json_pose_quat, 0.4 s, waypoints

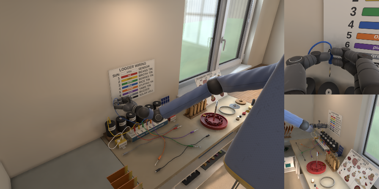R 1008 212 274, 96 26 -6, 26 -96 -1, 1, tips 0 -15 159, 15 7 161, -15 11 161. Base. Camera -91 650 937, 76 -45 -46, -52 -85 -3
{"arm": {"position": [1.008, 0.212, 0.274], "rotation": [0.094, -0.723, -0.095, -0.678], "gripper": 0.001, "thumb": [0.000, -0.015, 0.159], "index": [0.015, 0.007, 0.161], "middle": [-0.015, 0.011, 0.161]}, "base": [0.000, 0.000, 0.000]}

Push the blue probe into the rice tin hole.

{"arm": {"position": [0.989, 0.207, 0.216], "rotation": [0.097, -0.702, -0.097, -0.699], "gripper": 0.000, "thumb": [0.000, 0.004, 0.147], "index": [0.015, -0.009, 0.152], "middle": [-0.015, -0.004, 0.151]}}
